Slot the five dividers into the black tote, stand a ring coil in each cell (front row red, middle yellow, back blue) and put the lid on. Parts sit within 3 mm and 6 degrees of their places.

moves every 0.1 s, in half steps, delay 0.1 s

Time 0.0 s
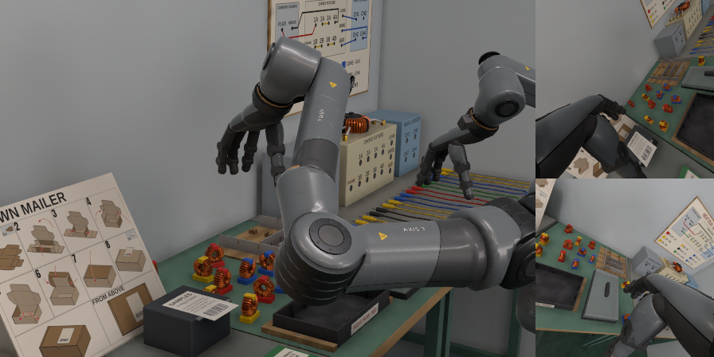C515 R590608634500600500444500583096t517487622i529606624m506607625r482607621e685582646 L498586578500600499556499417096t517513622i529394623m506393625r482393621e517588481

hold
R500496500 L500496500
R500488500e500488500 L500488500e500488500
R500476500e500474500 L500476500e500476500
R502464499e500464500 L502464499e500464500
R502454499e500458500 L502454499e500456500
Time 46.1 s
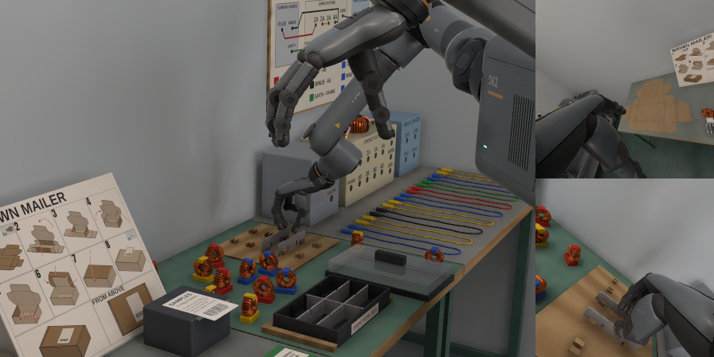C515 R518655706492600505415490552015t517530623i525562625m506562624r487540567e588534691 L519543464501600499599499514096t517513622i529394623m506393625r482393621e614544438

R507518497i500495500m500495500e516522507
R504528499t500503500i500495500m500495500e516536509
R500534500t500505500i499495500m500495500e516542509
R501522502t500506500i500495500m500495500e509526505
Ri500495500m500495500e503506501
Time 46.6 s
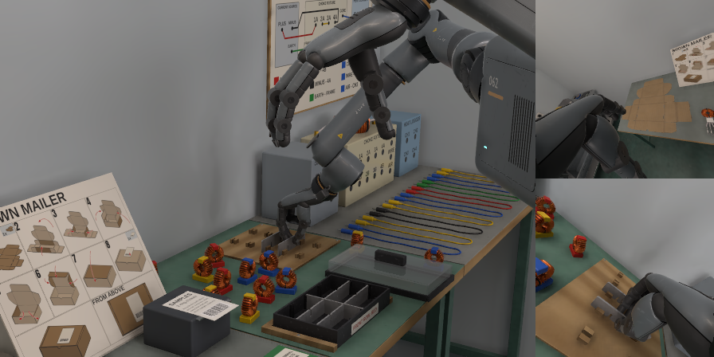C515 R519662706492599505415490552003t517535624i524555625m506554625r487540567e592542693 L519543464501600499599499514096t517513622i529394623m506393625r482393621e614544439

Rt500505500
Rt500507497i500496498m500497498
Rt502517493i499492496m500493495r500500498
Rt503525488i499488494m500489493r500500497
Rt503525489
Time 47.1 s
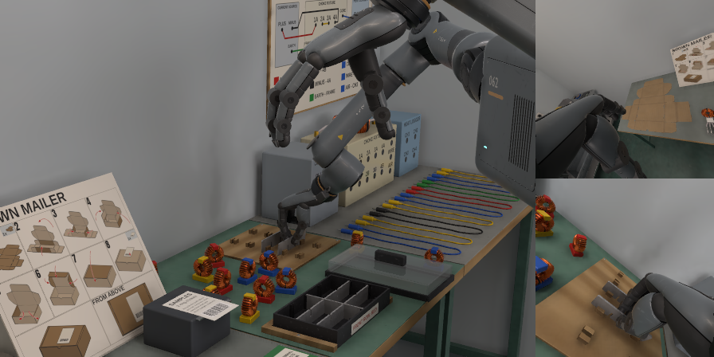C515 R519662706491599505415490552000t517538623i524552624m506552624r487540565e592542693 L519543464501600499599499514096t517513622i529394623m506393625r482393621e614544439

R500494500i499487495m500489494r500500497
R499476498r500500497
R500452494500502500500
R502424482500508500500i499487494r500500497
R503420460500518500500
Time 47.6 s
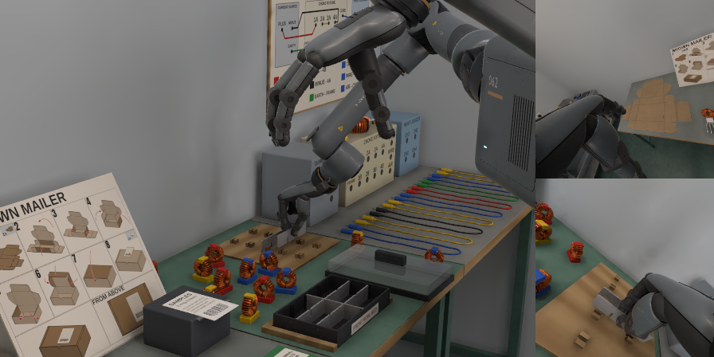C515 R519652704491599506417490554000t517539623i524552625m506552624r487540561e590531690 L519543464501600499599499514096t517513622i529394623m506393625r482393621e614544439

R507452420500534500500
R510484389498548501500r500501498
R512500379497554499500
R512504377499556498500
R513504376499556498500t504524490r500501499
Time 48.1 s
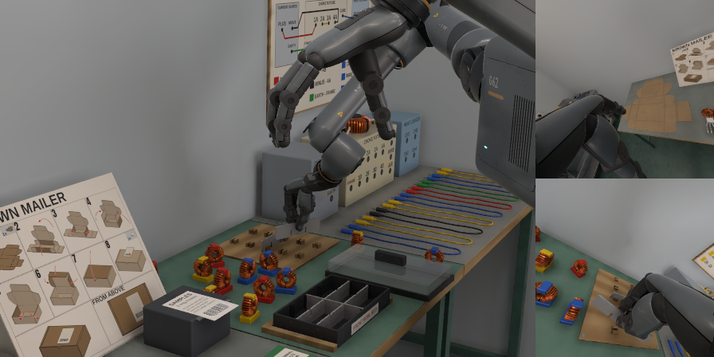C515 R521645676494599509447489584000t517539623i524552624m506552624r487541558e589539692 L519543464501600499599499514096t517513622i529394623m506393625r482393621e614544439

R513504375499554498500
R512504373499554498500e452656472
R509502376499552498500r500501499e425622452
R506500396499544498500e420576450
R505502414500536500500e414532452
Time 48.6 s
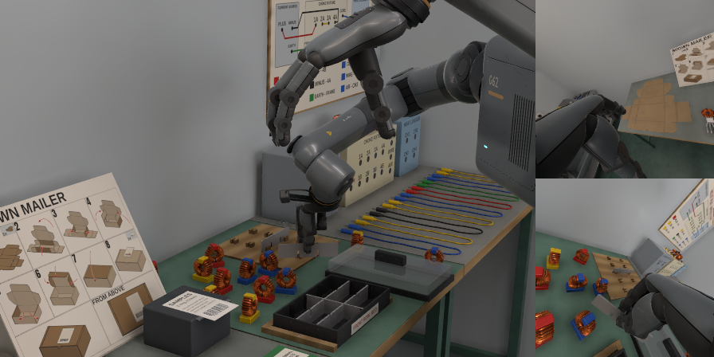C515 R525645645499600510492490599000t517539623i524552625m506552624r486542557e576573684 L519543464501600499599499514096t517513622i529394623m506393625r482393621e614544439

R505502421498532501500e399490452
R505500414497536499500e386470440
R507500403499544498500e388476424
R507498392499548498500e406492415
R507498383499552498500e423506408
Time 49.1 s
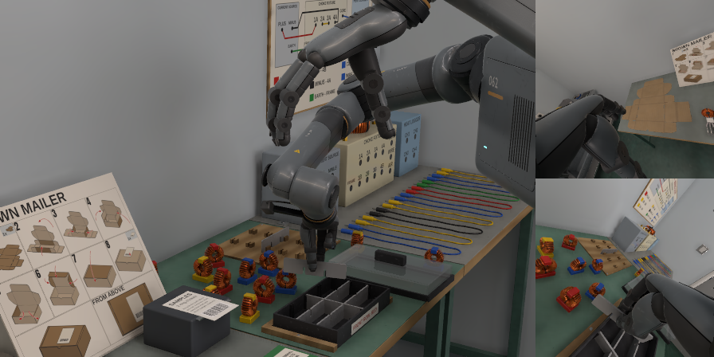C515 R527645620502600510529490595000t517539623i524552625m506552624r486543557e548570666 L519543464501600499599499514096t517513622i529394623m506393625r482393621e614544439

R509506398499546498500e441508416
R507520431498530501500e463506439
R503522464498516501500e482504466
R501512487e492502486
hold
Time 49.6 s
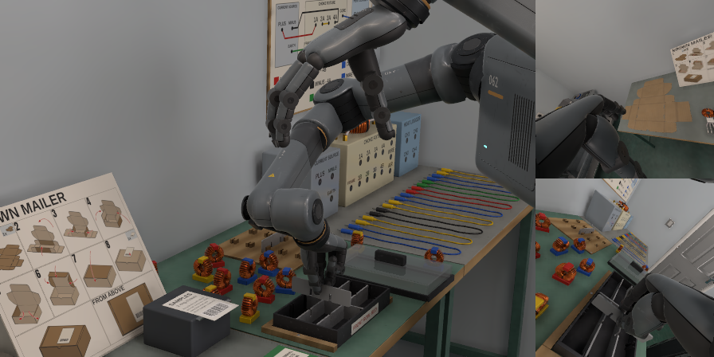C515 R528648604505599509552490585000t517539623i524552625m506552624r486543557e539572652 L519543464501600499599499514096t517513622i529394623m506393625r482393621e614544438

hold
hold
R500512500496496495500
R498522501494492490500e495496493
R498524501496494491500e491492488
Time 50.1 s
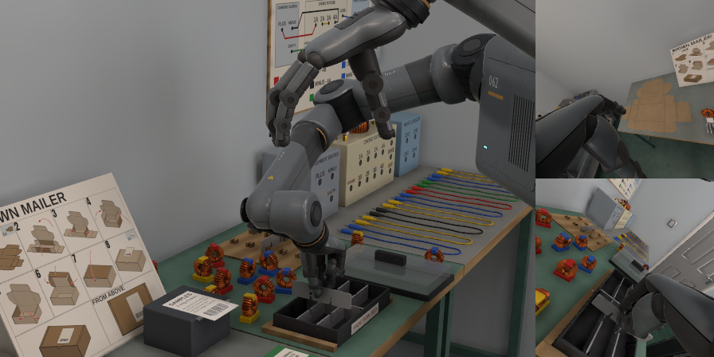C515 R529651604509599507549490586000t517539623i524552625m506552624r486543557e539572652 L519543464501600499599499514096t517513622i529394623m506393625r482393621e614544439

R498518501e494496490
R497512503e496496495
R495506504e494490496
R498504501501500504500e493490494
R502508499503500507500e492492490
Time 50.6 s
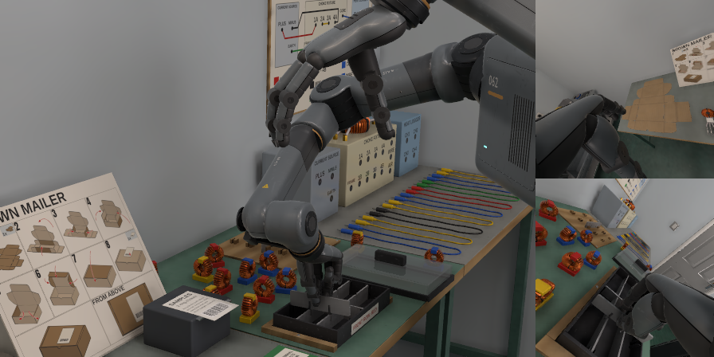C515 R528654605509599507548490587000t517539623i524552625m506552624r486543557e537570650 L519543464501600499599499514096t517513622i529394623m506393625r482393621e614544439

R504516499505500507500e493496488
R503520497504500505500e494500485
R502524499e495502487
R502524499e496502489
R500518500
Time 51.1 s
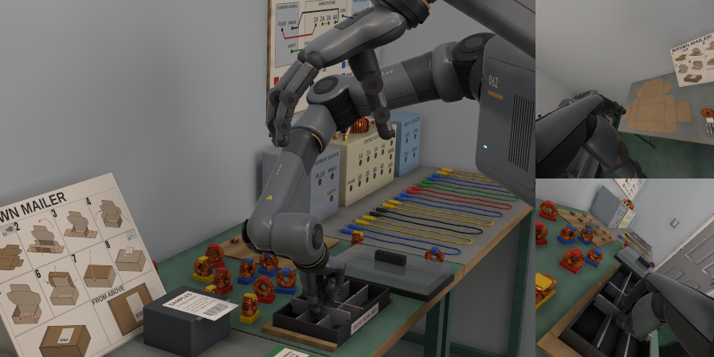C515 R529660605506599510549489587000t517539623i524552625m506552624r486543557e535570646 L519543464501600499599499514096t517513622i529394623m506393625r482393621e614544439

R500512500
R500508500
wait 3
Rt502512496i499493497m500495497
R500500500t500499500i500499500m500499500
Ri500501500m500501500
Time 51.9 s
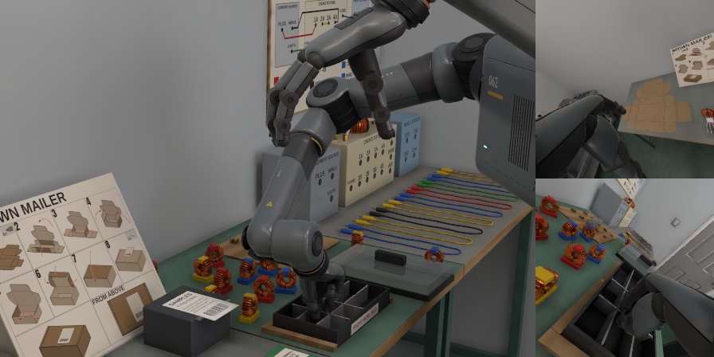C515 R528662605506599509549489587000t517538623i524553625m506553624r486543557e535570645 L519543464501600499599499514096t517513622i529394623m506393625r482393621e614544439

Rt500499500i500502500m500502500
R500496500t500499500i500502500m500502500
R500490500t500498500i500503500m500503500
R500468500t500491500i501510500m500509500r500499504
R500446504500498500500t500491500i501511500m500511500r500498506
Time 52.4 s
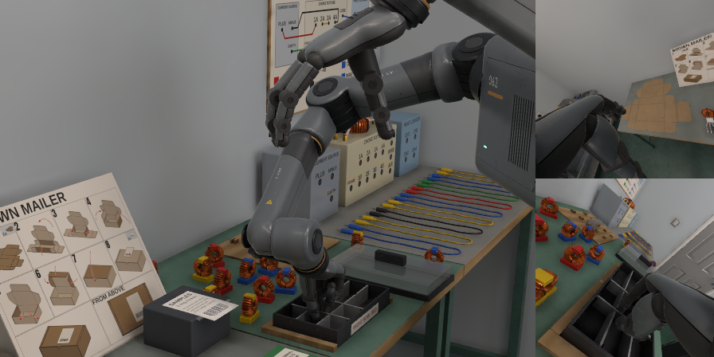C515 R528658605506599509549489587007t517534623i524558625m506557624r487542557e535569646 L519543464501600499599499514096t517513622i529394623m506393625r482393621e614544439

R494438533500486500500t500493500r500497507
R488442567500472500500r500499505e505420550
R483464599500460500500r500500504e517418560
R481486620500454500500e536436570
R479498627502450499500r500500502
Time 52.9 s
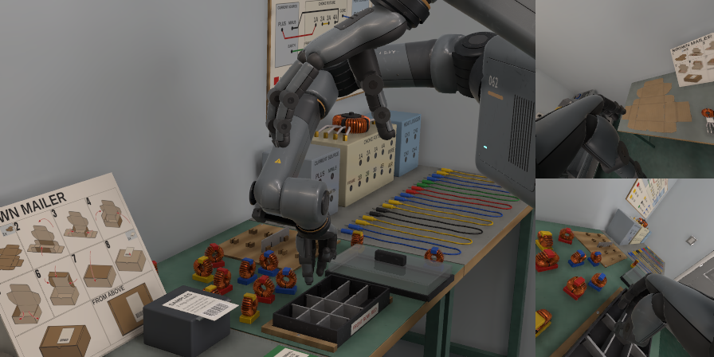C515 R524647625502600510522490597023t517527623i525567625m506566624r487540566e539551661 L519543464501600499599499514096t517513622i529394623m506393625r482393621e614544438

R477500627502448499500
R479500627500450500500
R479498627501450502500
R477498627503448501500
R477500627503448501500
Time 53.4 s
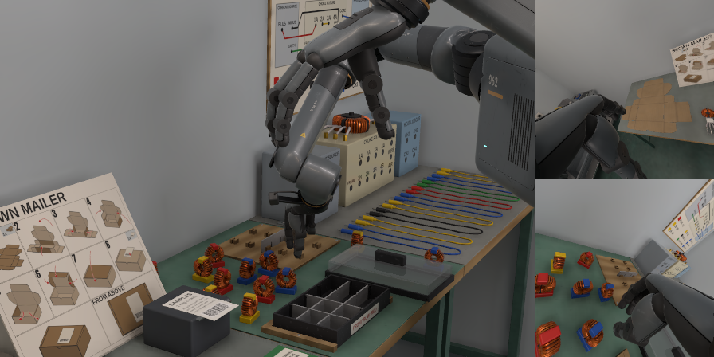C515 R518647659498600510474490596023t517527623i525567625m506566624r487540566e559538680 L519543464501600499599499514096t517513622i529394623m506393625r482393621e614544438

R478500629501448502500
R478498629500450500500
R478498629500450500500
R478498629501448502500
R480500628501448502500
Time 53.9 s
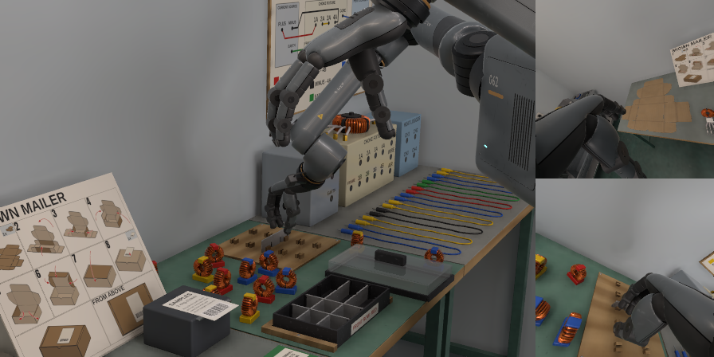C515 R511647693494600507432490573023t517527623i525567625m506566624r487540567e582530689 L519543464501600499599499514096t517513622i529394623m506393625r482393621e614544438

R480506622501452502500
R484524586501468502500
R490538545500484500500
R493528516500492500500
hold
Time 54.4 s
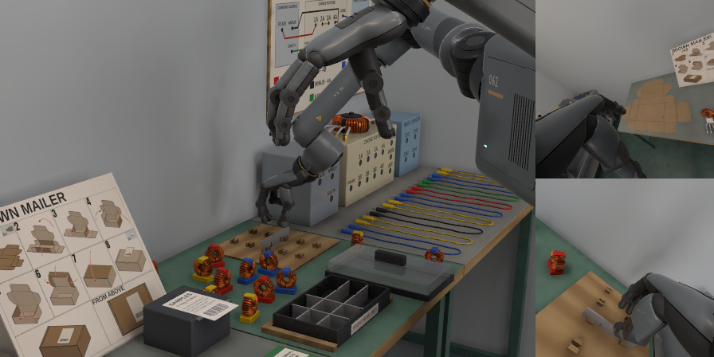C515 R508653713492600505415491552023t517527623i525567625m506566624r487540567e580533689 L519543464501600499599499514096t517513622i529394623m506393625r482393621e614544438

hold
hold
hold
hold
R498502501
